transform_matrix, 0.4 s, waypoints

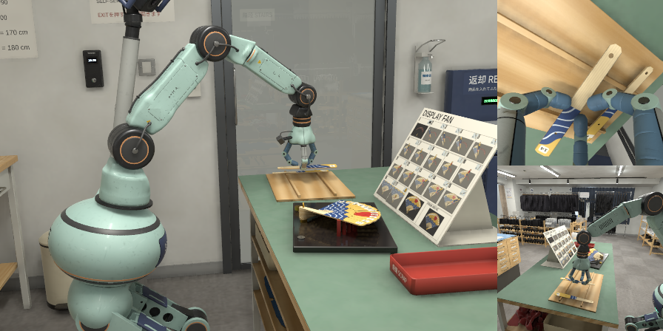R 502 166 55, 1 12 -99, 5 99 12, 22, tips 0 -21 132, 16 9 131, -16 10 131. Base. Camera 110 -1499 452, 12 97 -22, 99 -13 -3
matrix: -0.999 0.049 0.007 0.502 0.049 0.991 0.123 0.166 0.000 0.123 -0.992 0.055; gripper: 0.022; thumb: 0.000 -0.021 0.132; index: 0.016 0.009 0.131; middle: -0.016 0.010 0.131
base: 0.000 0.000 0.000

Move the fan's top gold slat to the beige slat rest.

matrix: -0.999 0.049 0.008 0.504 0.050 0.991 0.124 0.187 -0.002 0.124 -0.992 0.023; gripper: 0.020; thumb: 0.000 -0.019 0.131; index: 0.015 0.008 0.130; middle: -0.015 0.009 0.131
